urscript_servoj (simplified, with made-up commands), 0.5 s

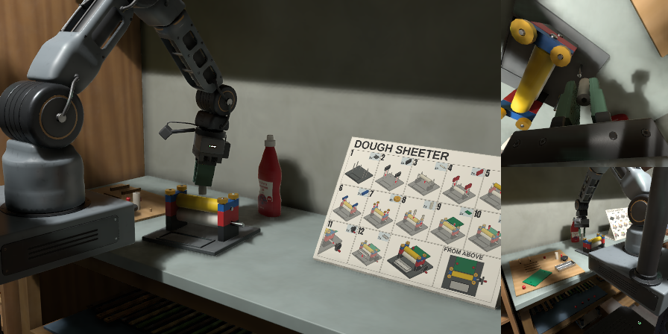R joints 0 36 106 8 46 29, 480 19 113, -14 10 -98, 58 82 0, 17. Torso joints 450. Base. Camera -605 -1067 483, 74 64 -22, 66 -75 0
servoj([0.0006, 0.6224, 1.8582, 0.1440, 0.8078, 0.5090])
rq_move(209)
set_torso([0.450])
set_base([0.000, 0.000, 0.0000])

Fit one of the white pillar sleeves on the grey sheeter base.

servoj([-0.0004, 0.6092, 1.8988, 0.1379, 0.7752, 0.5034])
rq_move(232)
set_base([0.000, 0.000, -0.0003])
